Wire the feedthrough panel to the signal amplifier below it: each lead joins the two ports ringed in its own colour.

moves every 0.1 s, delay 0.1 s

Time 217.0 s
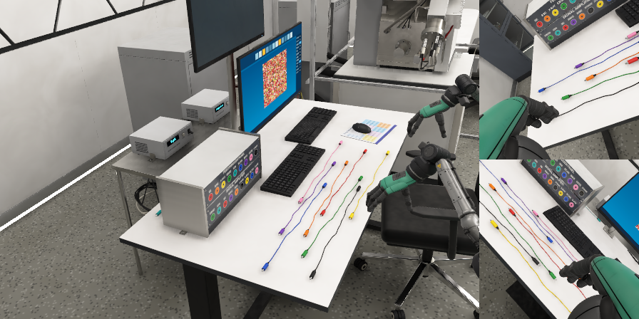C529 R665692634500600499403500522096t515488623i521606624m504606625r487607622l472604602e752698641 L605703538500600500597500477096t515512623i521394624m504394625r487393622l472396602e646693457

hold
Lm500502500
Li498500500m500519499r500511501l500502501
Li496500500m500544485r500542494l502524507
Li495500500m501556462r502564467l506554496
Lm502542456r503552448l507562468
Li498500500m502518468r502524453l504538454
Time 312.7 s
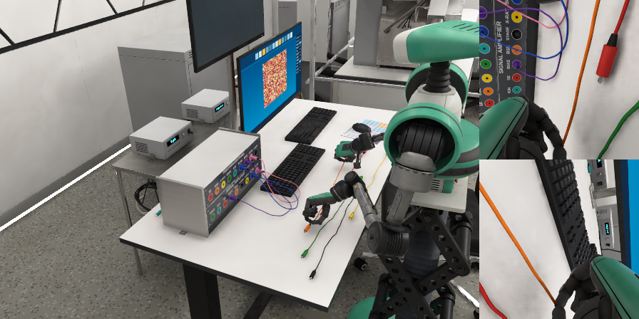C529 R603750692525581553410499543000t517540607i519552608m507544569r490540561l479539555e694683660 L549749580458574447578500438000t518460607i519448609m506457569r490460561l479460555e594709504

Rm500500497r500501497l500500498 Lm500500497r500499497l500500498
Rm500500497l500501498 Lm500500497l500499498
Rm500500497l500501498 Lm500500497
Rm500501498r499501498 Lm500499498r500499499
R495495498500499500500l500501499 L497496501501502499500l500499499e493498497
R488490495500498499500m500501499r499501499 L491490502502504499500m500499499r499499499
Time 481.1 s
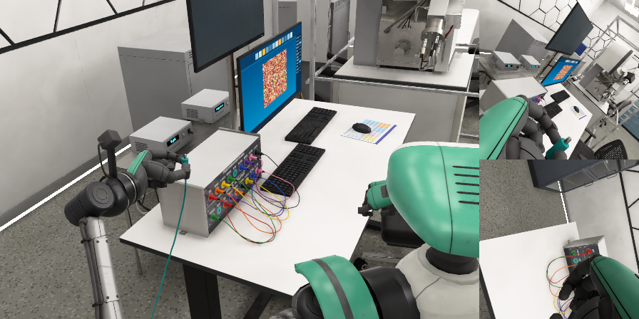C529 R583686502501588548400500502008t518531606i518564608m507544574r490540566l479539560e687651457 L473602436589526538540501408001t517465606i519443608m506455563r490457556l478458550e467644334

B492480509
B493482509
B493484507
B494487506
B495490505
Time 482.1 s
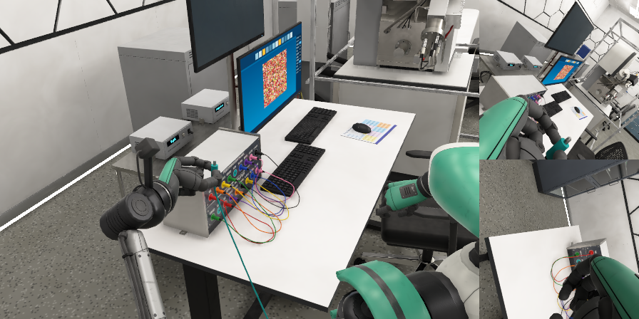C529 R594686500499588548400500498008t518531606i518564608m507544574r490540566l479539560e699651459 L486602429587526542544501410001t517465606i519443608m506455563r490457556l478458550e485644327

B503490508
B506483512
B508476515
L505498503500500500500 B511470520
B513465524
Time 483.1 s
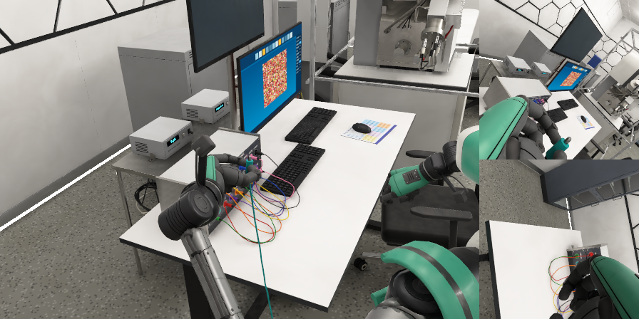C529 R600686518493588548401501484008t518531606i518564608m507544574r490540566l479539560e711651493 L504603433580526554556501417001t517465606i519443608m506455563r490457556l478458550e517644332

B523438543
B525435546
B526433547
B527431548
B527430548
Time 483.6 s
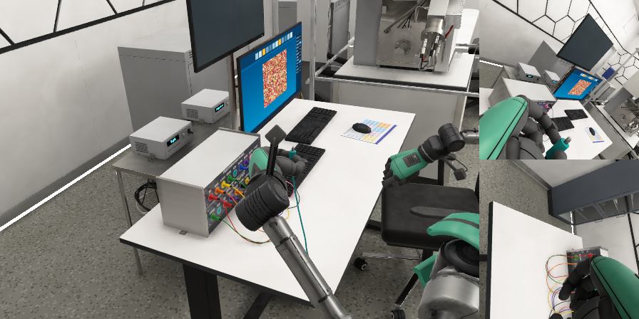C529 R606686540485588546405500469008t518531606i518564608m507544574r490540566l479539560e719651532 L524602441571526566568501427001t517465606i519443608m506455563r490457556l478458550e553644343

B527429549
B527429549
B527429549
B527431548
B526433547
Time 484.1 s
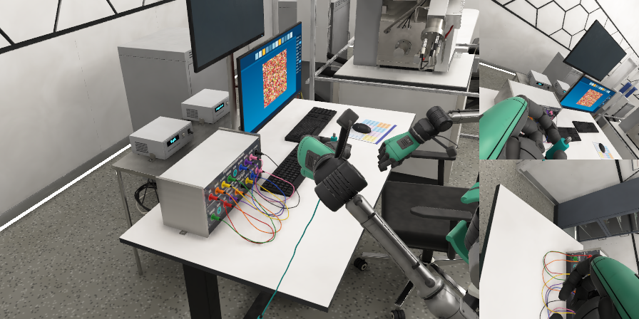C529 R608686566477588542412500452008t518531606i518564608m507544574r490540566l479539560e720651578 L546602454558526577580501440001t517465606i519443608m506455563r490457556l478458550e591644363

Lt502488494 B525435546
B524437544
B522441541
B521445538
B519449535
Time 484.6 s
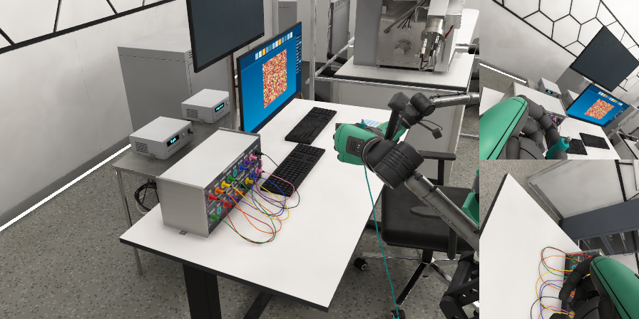C529 R605686590471588538421500439008t518531606i518564608m507544574r490540566l479539560e714651620 L562602469544526586589501454001t518465606i519443607m506455563r490457556l478458550e622644386

B517453532
B515459529
B513464525
B511470521
B508476516
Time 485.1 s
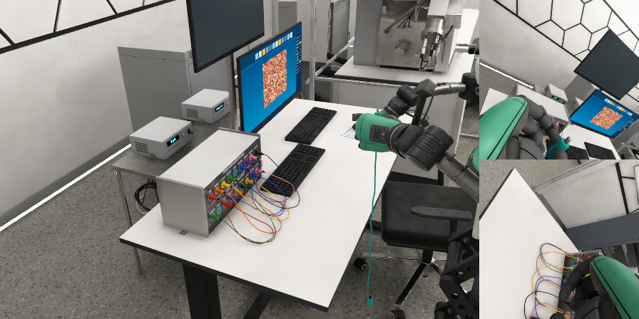C529 R601687606467588534429500430008t518531606i518564608m507544574r490540566l479539560e706651647 L572602481534526590593501464001t518465606i519443607m506455563r490457556l478458550e641644405

B506483512
B504489508
B502495504
hold
hold
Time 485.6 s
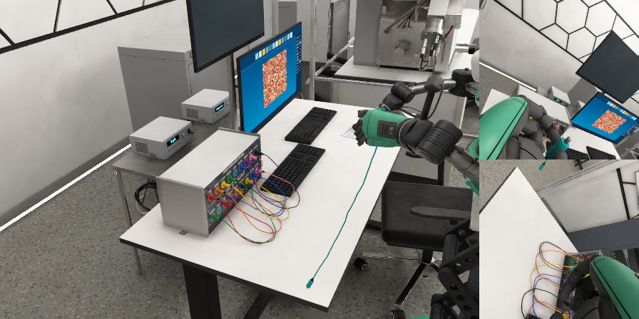C529 R599687611465588533431500427008t518531606i518564608m507544574r490540566l479539560e703651657 L575602485531526592595501468001t518465606i519443607m506455563r490457556l478458550e647644412

hold
hold
hold
hold
hold
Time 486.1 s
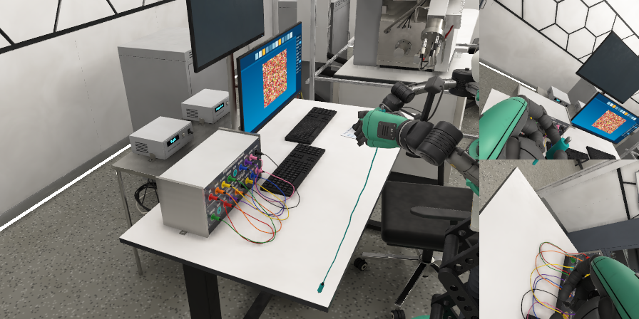C529 R599686610465588533431500427008t518531606i518564608m507544574r490540566l479539560e703651657 L575602484531526592595501468001t518465606i519443607m506455563r490457556l478458550e647644412

hold
hold
B502500500
B507498500
B515496500
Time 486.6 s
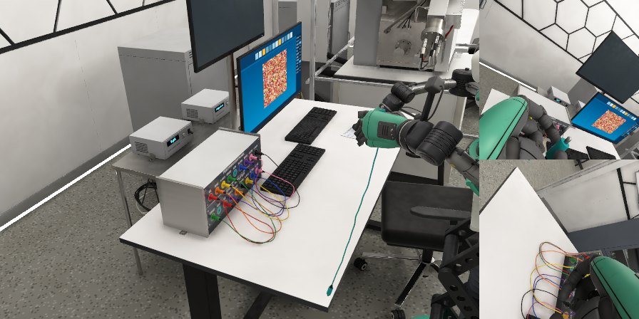C529 R599686610465588533431500427008t518531606i518564608m507544574r490540566l479539560e702651657 L575602484531526592595501468001t518465606i519443607m506455563r490457556l478458550e647644412

B523494501
B530493501
B536491501
B540490501
B543489501
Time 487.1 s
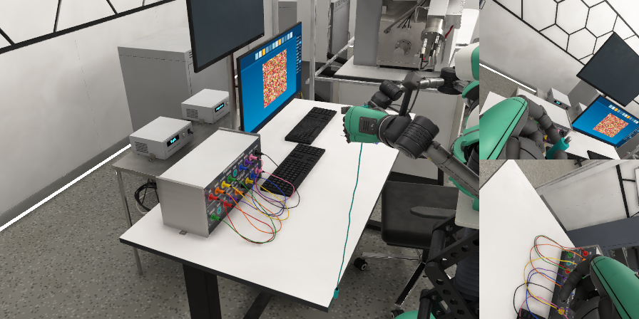C529 R589686619465588533432500427008t518531606i518564608m507544574r490540566l479539560e692651666 L565602492530526592595501468001t518465606i519443607m506455563r490457556l478458550e637644420

B544489501
B544489501
B542489501
B539490501
B534491501
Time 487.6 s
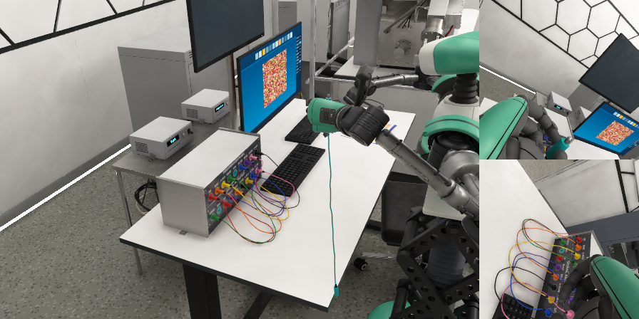C529 R571687634465588533432500427008t518531606i518564608m507544574r490540566l479539560e674651681 L547603508530526592595501469001t518465606i519443607m506455563r490457556l478458550e620644435

B527493501
B520495500
B513497500
hold
hold
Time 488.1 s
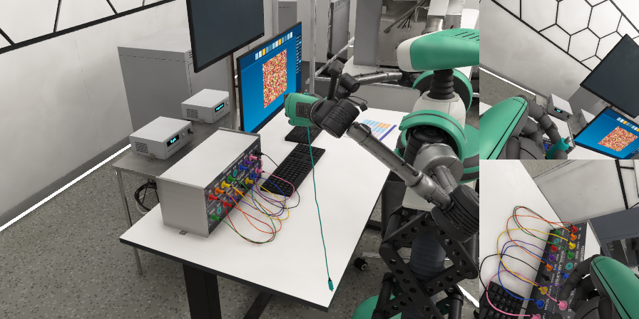C529 R560687643465588533432500427008t518531606i518564608m507544574r490540566l479539560e663651690 L536603517530526592595500469001t518465606i519443607m506455563r490457556l478458550e610644444

hold
hold
hold
hold
hold
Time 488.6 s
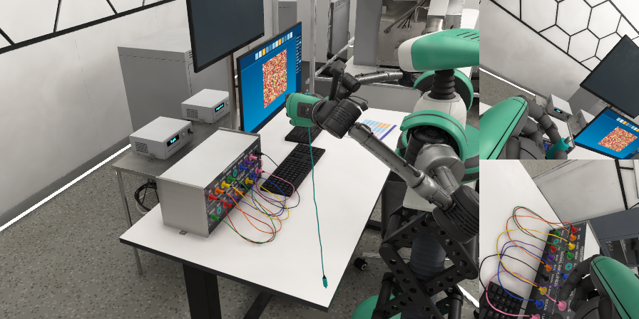C529 R561686642465588533432500427008t518531606i518564608m507544574r490540566l479539560e663651690 L537602516530526592595501469001t518465606i519443607m506455563r490457556l478458550e610644444

hold
hold
hold
L501504499
L502508498
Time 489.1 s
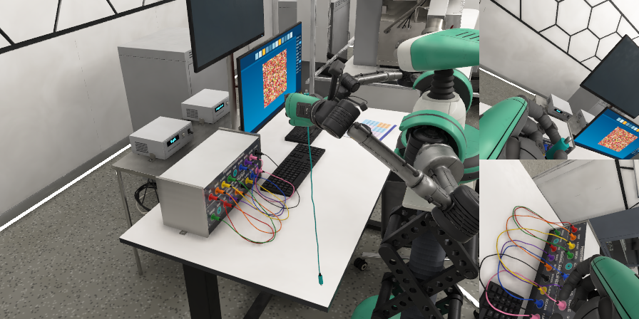C529 R560686642465588533432500427008t518531606i518564608m507544574r490540566l479539560e663651690 L537602516530526592595501469001t518465606i519443607m506455563r490457556l478458550e610644444

L503513496e507507500
L504516495e506511500
L504516496e507512500
L503512497t502487494i504515489
L502512498t501488494i503514490
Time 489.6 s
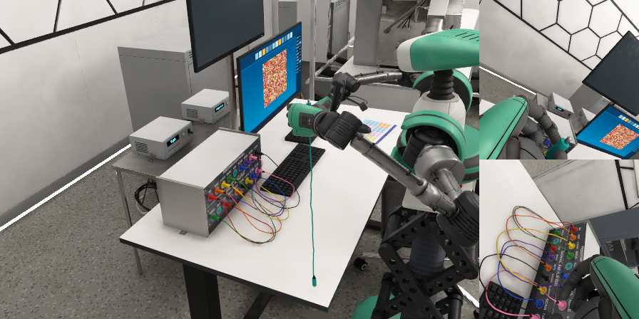C529 R560686642465588533432500427008t518531606i518564608m507544574r490540566l479539560e663651690 L538609514530526592595501469001t518465606i519443607m506455563r490457556l478458550e614648444

L501508500
L500505500
L500504500
L500503500
L500503500e499504500
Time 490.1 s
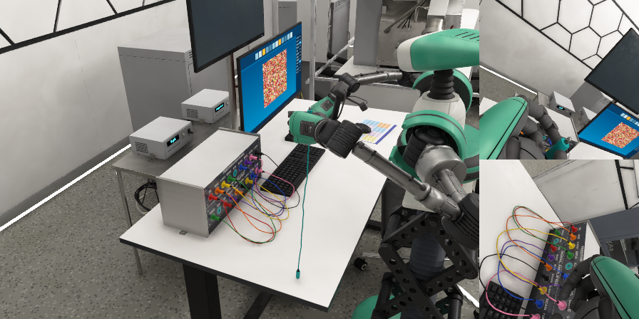C529 R560686642465588533432500427008t518531606i518564608m507544574r490540566l479539560e663651690 L539613514530526592595501469001t518465606i519443607m506455563r490457556l478458550e616649444

Re500501500 L500503500e497507501
L500503500e496509501
L500502500e500503500
L500503500e502500500
L500503500e502500500
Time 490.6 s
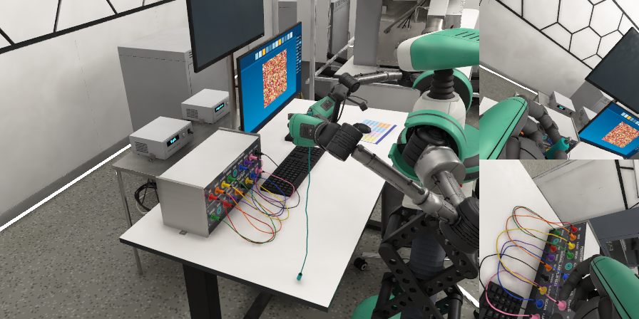C529 R560686642465588533432500427008t518531606i518564608m507544574r490540566l479539560e663651690 L539615514530526592595501469001t518465606i519443607m506455563r490457556l478458550e616652444

L500502500e502500500
L500503500e502501500
L501503500e502501500
L500502500e502501500
L500502500e501501500
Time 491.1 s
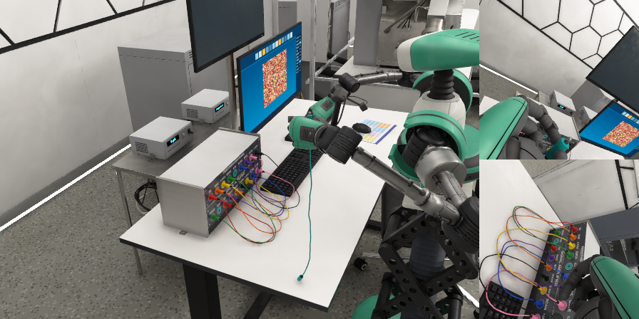C529 R560687642465588533432500427008t518531606i518564608m507544574r490540566l479539560e663652690 L539616514530526592595501469001t518465606i519443607m506455563r490457556l478458550e617652444

L500502500e501501500
L500504500e502501500
Re501497500 Le500502500
hold
hold
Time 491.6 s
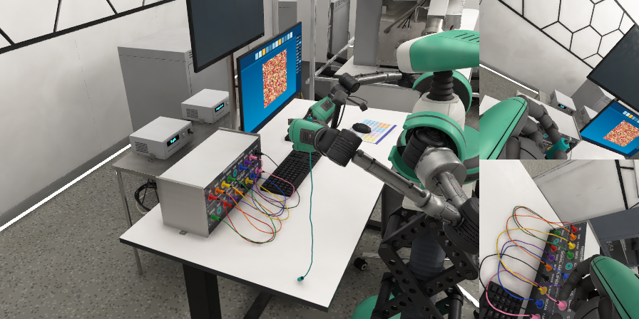C529 R560687642465588533432500427008t518531606i518564608m507544574r490540566l479539560e663652690 L539618514530526592595501469001t518465606i519443607m506455563r490457556l478458550e617653444

hold
hold
hold
L504503509499502500500
L509506518499505500500
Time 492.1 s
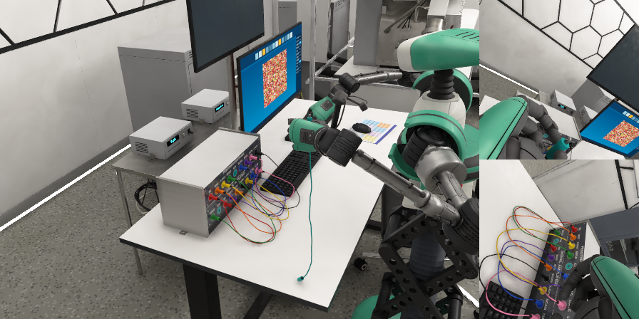C529 R560686642465588533432500427008t518531606i518564608m507544574r490540566l479539560e663651690 L539618514530526592595501469001t518465606i519443607m506455563r490457556l478458550e617653444

L513510528498508501500
L515512534498510501500
L518516541497512500500
L520519544496513500500
L521521546495514500500
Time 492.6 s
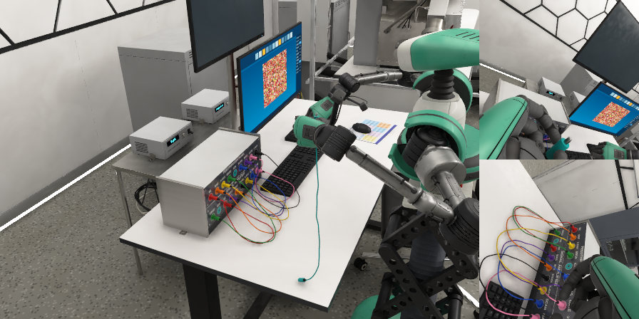C529 R560686642465588533432500427008t518531606i518564608m507544574r490540566l479539560e663651690 L546624528543529585589500455001t518465606i519443607m506455563r490457556l478458550e615653444

L521521546495514500500t503487494i503515489
L521523546494514500500
L520524545494515500500t503485493i504516488
L519524542493516500500t502482490i504518486
L518523540492516500500t502479487i505520483
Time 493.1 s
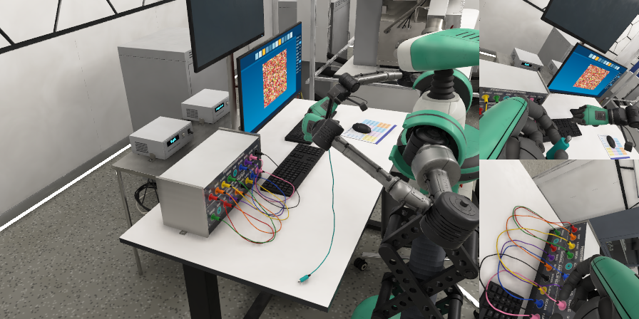C529 R560686642465588533432500427008t518531606i518564608m507544574r490540566l479539560e663651690 L559636551563537568575495434001t519465606i519443607m506455563r490457556l478458550e602648445

L517524539492516500500t503476485i506522481
L517525539492516500500t503474483i506524478
L518527539491516499500t504473482i507525477
L518529540490515499500
L519532541491512499500t503474482e454494533
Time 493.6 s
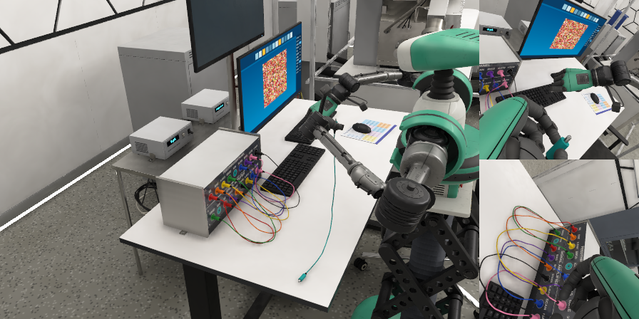C529 R560686642465588533432500427008t518531606i518564608m507544574r490540566l479539560e663651690 L569649570580545540551483416000t519464606i519443607m506455563r490457556l478458550e578643455

L519533540491508500500e459494536
L519534538490506501500e464495537
L518536537490504502500e467497539
L517537536490502503500e471495541
L516539534490500505500
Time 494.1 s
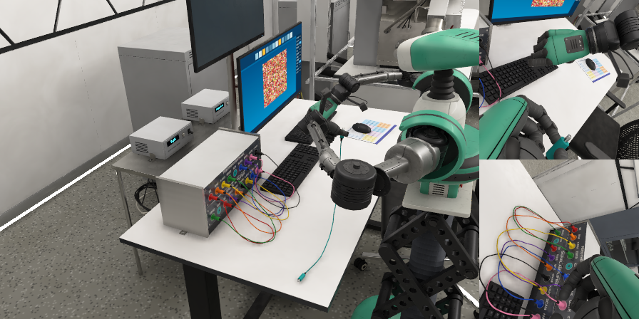C529 R560686642465588533432500427008t518531606i518564608m507544574r490540566l479539560e663651690 L580667590585550518537468413000t519464606i519443607m506455563r490457556l478458550e557641475

L516539533490499506500
L515540532491498506500
L515542530492497507500e485492546
L514543529493496508500e489488548
L513542528493494511500e492485551
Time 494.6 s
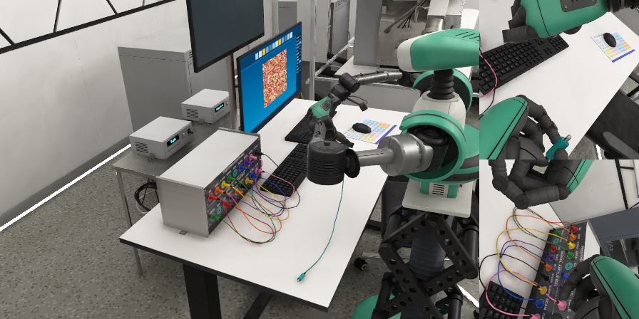C529 R560686642465588533432500427008t518531606i518564608m507544574r490540566l479539560e663651690 L588689606580560508541457420000t519464606i519443607m506455563r490457556l478458550e546638499

L513542528492493513500e496484557
L514542527492492514500
L512537527492491515500
L512537526492491515500
L512538525492491516500e513512559
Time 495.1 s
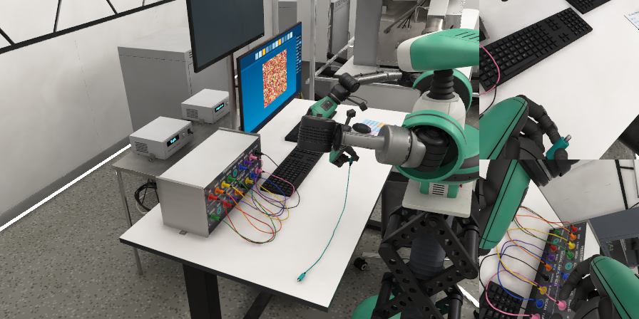C529 R560686643465588533432500427008t518531606i518564608m507544574r490540566l479539560e663651690 L595712621564576506558457431000t519464606i519443607m506455563r490457556l478458550e545632528

L512539526492492517500e515526555
L512540527493492517500e520538553
L512540527494493518500e524543548
L512540526495493518500e529548542
L512538524496494518500e534549537
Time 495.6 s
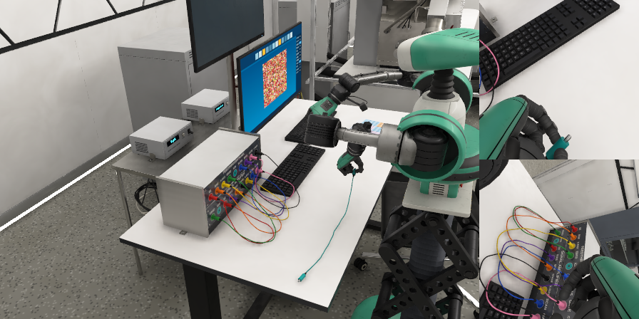C529 R560687642465588533432500427008t518531606i518564608m507544574r490540566l479539560e663651690 L602733634539592501577469444000t519464606i519443607m506455563r490457556l478458550e554647557

L511536522497494518500e538547532
L509533519498495518500e539544525
L508529517499495516500e538540518
L505522513499497510500e530532509
L502516508499498505500e520524503
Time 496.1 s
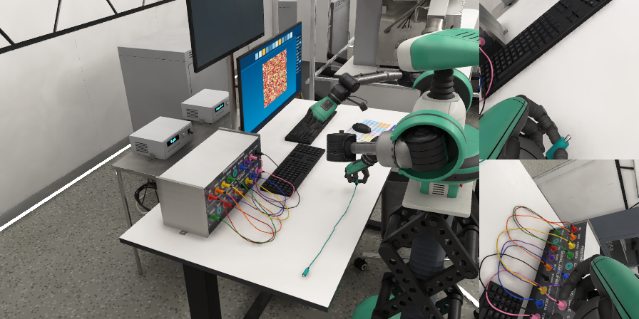C529 R560686643465588533432500427008t518531606i518564608m507544574r490540566l479539560e663651690 L607751645510599499587491452000t519464606i519443607m506455563r490457556l478458550e574670571

L499508503e509513499
Lt502476484
L499500500501500501500t501480488i506522481m500500499r500500499
Lt500484491i505519485m500499498r499499498l500499499
Lt499488494i504516488
